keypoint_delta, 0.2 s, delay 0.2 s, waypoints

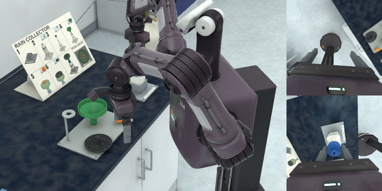R -36 1113 1946, 0 100 0, 81 0 -58, 46. L -74 939 1179, 0 100 0, -29 0 96, 110. Base. Camera 1319, 0 57 82, 100 1 0

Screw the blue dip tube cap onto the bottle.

R500516501507500495495500503 L501500500499499500499500500 B500500500
